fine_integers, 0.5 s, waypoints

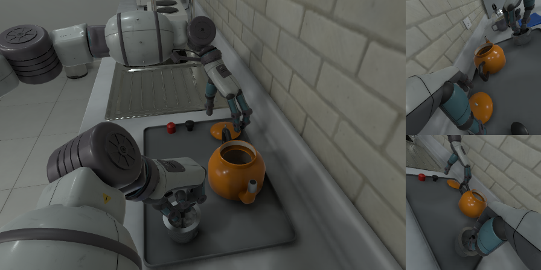R 768 73 77, 3 1 -100, 93 37 3, 0, tips 21 43 153, 24 72 154, 9 55 83. L 962 380 62, 2 -2 -100, -47 88 -3, 103, tips 22 4 154, 30 -119 155, 6 -120 155. Camera 729 -252 520, 20 76 -62, 96 -26 -1
76849,7257,7684,17524,25853,400,0,2135,4327,15257,2428,7150,15413,873,5451,8346,96194,37979,6214,-7667,30353,-444,10288,2157,376,15352,2990,-11933,15473,591,-11971,15475

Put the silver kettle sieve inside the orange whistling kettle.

78526,8301,12839,17526,25851,401,34,2330,5841,14786,2678,5677,14854,877,5555,7824,96196,37970,6223,-7676,30350,-444,10313,2152,357,15364,2984,-11936,15456,588,-11956,15501
